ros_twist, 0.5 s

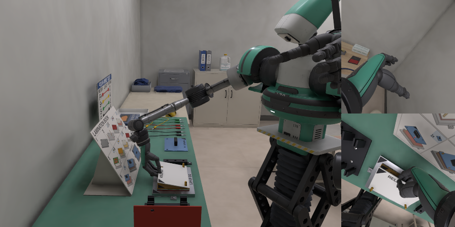R 412 -299 70, -73 51 -46, 42 -20 -88, 0, tips 21 65 109, 22 74 127, 4 74 126, -13 74 122, -27 80 109. L 507 376 585, 93 -21 -29, -25 -97 -8, 96, tips 15 12 123, 21 -106 124, 4 -106 125, -13 -107 122, -28 -104 102. Base. Camera 912 710 623, -45 -85 -26, -89 46 2

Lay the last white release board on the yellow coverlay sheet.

right_twist: {linear: {x: 0.004, y: -0.002, z: -0.007}, angular: {x: -0.17, y: -0.36, z: 0.00}}
right_gripper: {position: 0.019}
right_thumb: {thumb_x: -0.007, thumb_y: -0.053, thumb_z: 0.024}
right_index: {index_x: 0.000, index_y: 0.011, index_z: -0.001}
right_middle: {middle_x: 0.000, middle_y: 0.014, middle_z: 0.000}
right_ring: {ring_x: 0.001, ring_y: 0.011, ring_z: 0.000}
right_little: {little_x: 0.000, little_y: 0.014, little_z: 0.000}
left_twist: {linear: {x: 0.000, y: 0.000, z: 0.000}, angular: {x: 0.00, y: 0.00, z: 0.00}}
left_gripper: {position: 0.096}
left_thumb: {thumb_x: 0.000, thumb_y: 0.000, thumb_z: 0.000}
left_index: {index_x: 0.000, index_y: 0.000, index_z: 0.000}
left_middle: {middle_x: 0.000, middle_y: 0.000, middle_z: 0.000}
left_ring: {ring_x: 0.000, ring_y: 0.000, ring_z: 0.000}
left_little: {little_x: 0.000, little_y: 0.000, little_z: 0.000}
cmd_vel: {linear: {x: 0.000, y: 0.000}, angular: {z: 0.000}}
